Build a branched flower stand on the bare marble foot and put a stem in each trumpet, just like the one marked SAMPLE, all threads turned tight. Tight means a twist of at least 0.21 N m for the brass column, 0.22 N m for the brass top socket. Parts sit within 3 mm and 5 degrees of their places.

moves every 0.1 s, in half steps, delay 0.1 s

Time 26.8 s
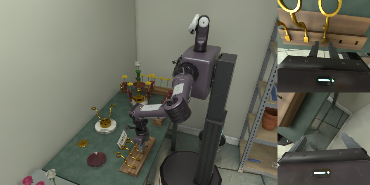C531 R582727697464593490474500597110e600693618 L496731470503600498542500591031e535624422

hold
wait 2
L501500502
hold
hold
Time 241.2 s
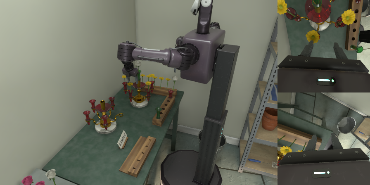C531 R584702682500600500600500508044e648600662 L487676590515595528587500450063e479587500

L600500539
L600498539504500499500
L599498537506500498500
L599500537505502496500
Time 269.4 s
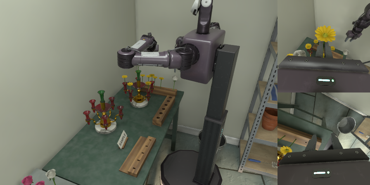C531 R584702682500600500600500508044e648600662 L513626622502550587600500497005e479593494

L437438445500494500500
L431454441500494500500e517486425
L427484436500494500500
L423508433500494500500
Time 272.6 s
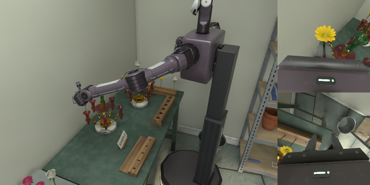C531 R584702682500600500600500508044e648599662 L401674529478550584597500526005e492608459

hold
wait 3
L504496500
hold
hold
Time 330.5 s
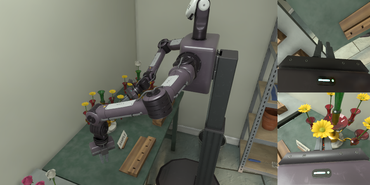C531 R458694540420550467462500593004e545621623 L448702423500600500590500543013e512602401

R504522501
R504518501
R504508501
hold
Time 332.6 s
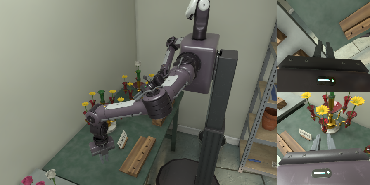C531 R490692550420555475471502596014e568621636 L448702423500600500590500543013e512602401

R606514528501516492500e588538513
R605512531499516494500e590534507
R600512540501518494500e584522504
R598514548501518494500e587510501
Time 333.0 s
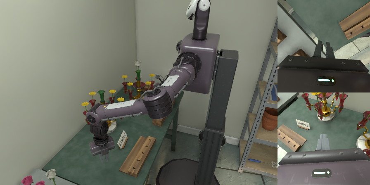C531 R510694556421559483482504598000e583627638 L448702423500600500590500543013e512602401

R594514553499518494500e587496501
R595512557499520494500e585486498
R591512559501520496500e577476499
R590514564501520496500e572466496
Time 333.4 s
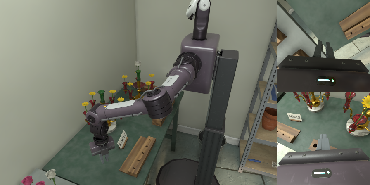C531 R534697570423564496498504600000e607625639 L448702423500600500590500543013e512602401

R585512569501520496500e565452499
R578512576502520498500e559444498
R573514583502520498500
R572512587502520498500
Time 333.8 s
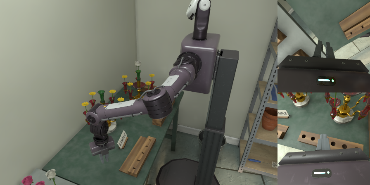C531 R549700584425566507512503599000e618616638 L448702423500600500590500543013e511602401

R568510588502520498500
R566512588502520498500
R561512593500520500524
R551512597502520502500
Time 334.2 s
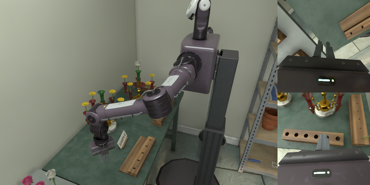C531 R565703606428566520529502596000e626599637 L448702423500600500590500543013e511602401

R545510600502520502500
R542510602502518502500
R542510602502518502500
R540508603502518502500e513476492
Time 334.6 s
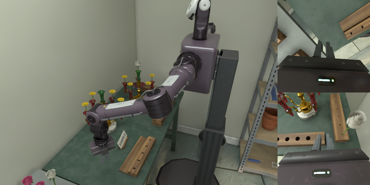C531 R575705629431565531542501591024e627593636 L448702424500600500590500543013e511602401

R530512590502516502500
R511516567502512500500
R497520543
R487522529502502500500
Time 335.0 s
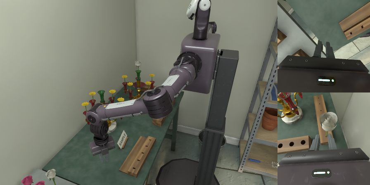C531 R578708644433564538549500587024e629592636 L448702424500600500590500543013e511602401

R486518515
R493506505500502500500
hold
hold
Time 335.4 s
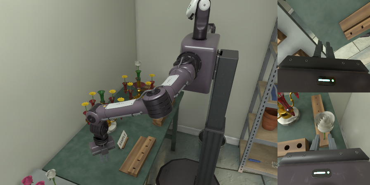C531 R576711647434564539550500586024e628594636 L448702424500600500590500543013e511602401

hold
hold
R502500500
R502502498
hold
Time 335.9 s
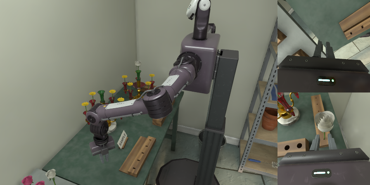C531 R576711647434564539550500586024e627594636 L448702424500600500590500543013e511602401

hold
hold
R492508503
R483516509
R480518512
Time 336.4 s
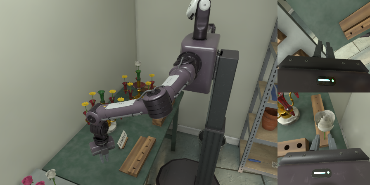C531 R574712647434564538550500586024e627596637 L448702423500600500590500543013e511602401

R482518513
R483518509
R487514508
R494506503
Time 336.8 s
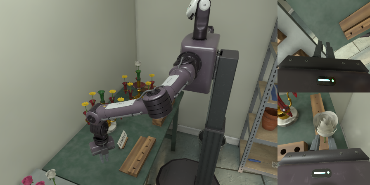C531 R570717650434564539550500586024e625600638 L448702424500600500590500543013e511602401

R500502500
hold
R502498500500500500483
hold
hold
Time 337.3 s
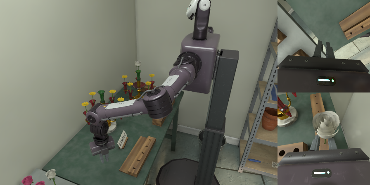C531 R569717650434564538550500586024e625600638 L448702424500600500590500543013e511602401

hold
hold
R502500500
R502496500
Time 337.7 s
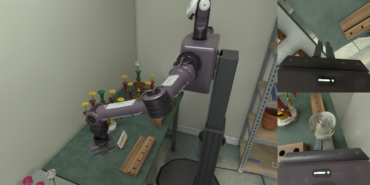C531 R569717650434564538550500586004e625600638 L448702424500600500590500543013e511602401

R502478500
R502458500
R502448500
R500444500
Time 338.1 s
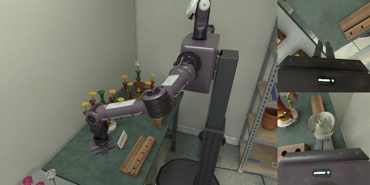C531 R569711650434565539550500586004e628592636 L448702424500600500590500543013e511602401

R494444501
R482444503
R459442507500498502500e522454476
R435440511500496502500e520462476
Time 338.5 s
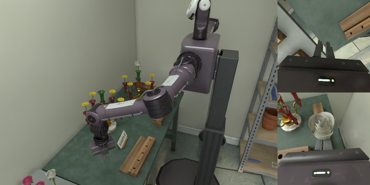C531 R567700651434565539550500586004e631583633 L448702423500600500590500543013e511602401

R423438511500496500500e517468479
R421436512500496500500e515474481
R421436513498496500500
R421436515500496500500
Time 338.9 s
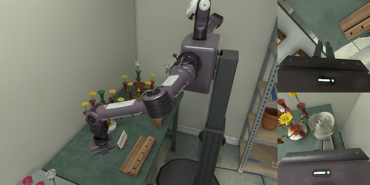C531 R548685654433564537548500588004e636575627 L448702424500600500590500543013e511602401

R421434514500496500500
R421436514500496500500
R421436514500496500500
R421436514500496500500
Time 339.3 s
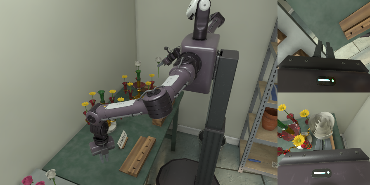C531 R530670657431564534545500589004e636577628 L448702424500600500590500543013e512602401

R421436514500496500500
R421436514500496500500
R421436514500496500500
R421438512
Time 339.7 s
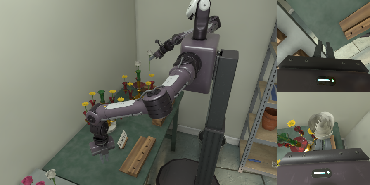C531 R512656660430564532542500591004e630586634 L448702424500600500590500543013e512602401

R415450502500496500500
R408466494500494500500
R402478484500494500500
R403482476500494500500e394574522
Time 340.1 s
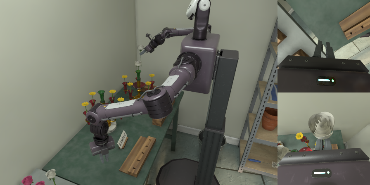C531 R494647660429564530539500592004e619599640 L448702424500600500590500543013e512602401

R403484466500494500500
R408484459500494500500
R412486450500494500500
R417486441502494502500
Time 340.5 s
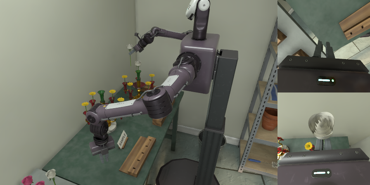C531 R469643652428565526534501594004e590614643 L448702424500600500590500543013e512602401

R427488429502494502500
R436488422500494500500
R441486417500494500500
R443488416500494502500
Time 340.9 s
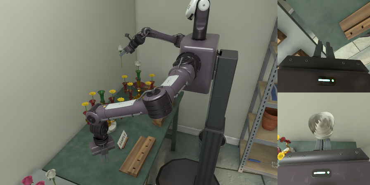C531 R452641636427565523529500596004e571617639 L448702423500600500590500543013e512602401

R445488416500494502500
R446488412500494500500
R454488410500494500500
R461488405500494500500
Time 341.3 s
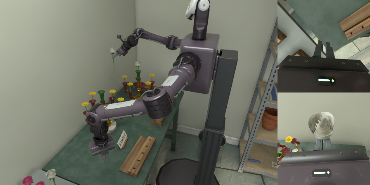C531 R439639616426564519525500597004e555617631 L448702423500600500590500543013e512602401

R475488401498494500500
R485490399
R491490398500496502500
R491490398500494502500
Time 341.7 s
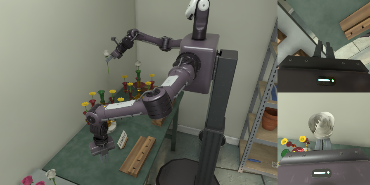C531 R433636594425564516521500598004e543617622 L448702423500600500590500543013e512602401

R493490398500494500500
R491490398500496500500
R490490396500496500500
R492492396500496500500
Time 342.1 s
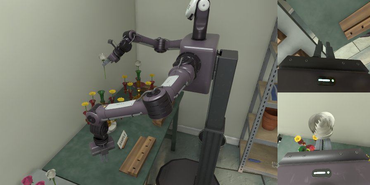C531 R430635570424564513518500598004e533615610 L448702423500600500590500543013e512602401

R493490398500496500500
R493492402500494500500
R497502421
R499512447
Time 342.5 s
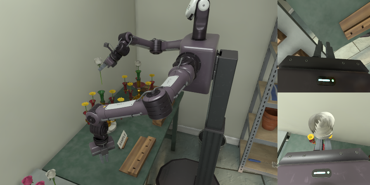C531 R428634548424564511514500599004e525613597 L448702423500600500590500543013e512602401

R502524475
R503530495498498500500
R504518501
hold
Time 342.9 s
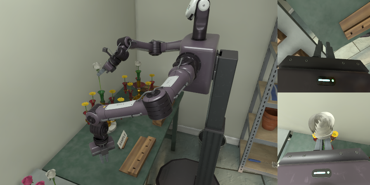C531 R427639543424564510513500599004e525615596 L448702423500600500590500543013e512602401

hold
hold
hold
hold
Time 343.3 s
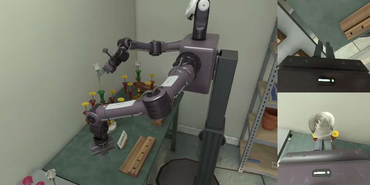C531 R427639542424564510513500599004e525615596 L448702423500600500590500543013e512602401

R505496505
hold
hold
hold
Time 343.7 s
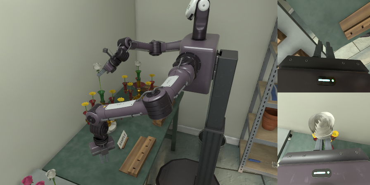C531 R427639543424564510513500599004e525615596 L448702423500600500590500543013e512602401

R504516499
R504536501
R504546501
R504546501
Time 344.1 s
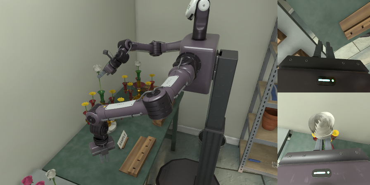C531 R427645543424564510513500599004e526617597 L448702423500600500590500543013e512602401

R506548501
R506552501
R504554501500500500500
R504552501
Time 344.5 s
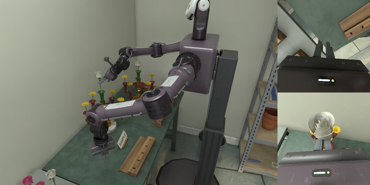C531 R428656543424564510513500599004e528620599 L448702423500600500590500543013e512602401

R504544501
R504536501
R504528501
R506520501
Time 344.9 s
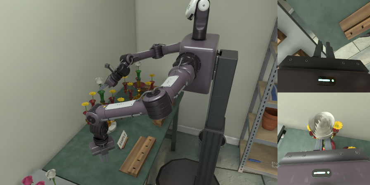C531 R428665543424565510513500599004e529622600 L448702423500600500590500543013e512602401

R506508501
R504500499
hold
hold
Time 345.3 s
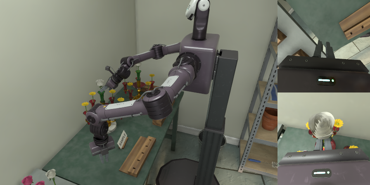C531 R428668543424565510513500599004e529622600 L448702423500600500590500543013e512602401

R504498501500500500508
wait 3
R502498502
hold
R506496501
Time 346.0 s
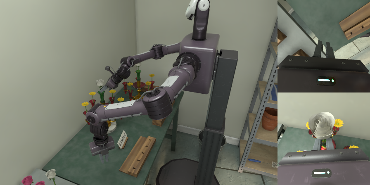C531 R428668543424565510513500599012e529622600 L448702423500600500590500543013e512602401

R520484499
R536470496
R546462496
R552462495500500500540
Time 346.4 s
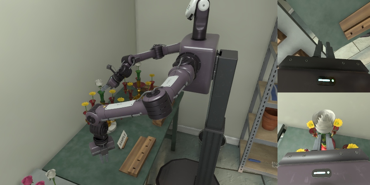C531 R432665542424565510513500599012e530623601 L448702423500600500590500543013e512602401

R558470494500500500540e512528498
R564482493500500500540
R574502493500502500540
R580516492500502500538
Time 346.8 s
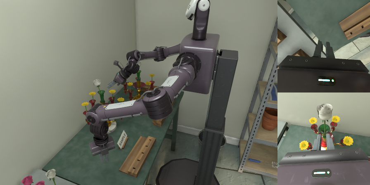C531 R446659540424564509513501599029e535631602 L448702423500600500590500543013e512602401

R566516493
R546512494e518538485
R526506496e512526486
Re503508491
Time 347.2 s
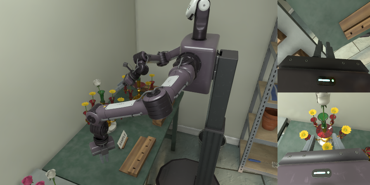C531 R458662539424564510513501599059e539640600 L448702423500600500590500543013e512602401

hold
hold
hold
hold
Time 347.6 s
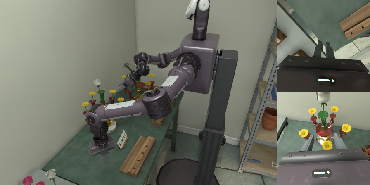C531 R458662539424564510513500599060e539640600 L448702423500600500590500543013e512602401

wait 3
R506500499
hold
R504498501
hold
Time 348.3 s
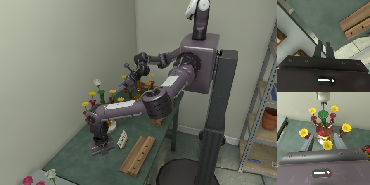C531 R458662538424564510513501599060e539640600 L448702423500600500590500543013e512602401

hold
hold
hold
hold
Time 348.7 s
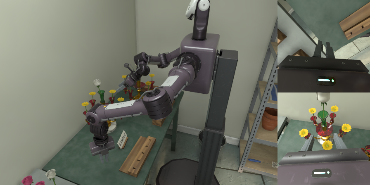C531 R458662539424564510513500599060e539640600 L448702423500600500590500543013e512602401

hold
hold
hold
hold
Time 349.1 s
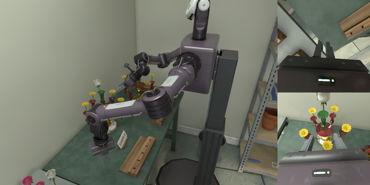C531 R458662539424564510513500599060e539640600 L448702423500600500590500543013e512602401

done
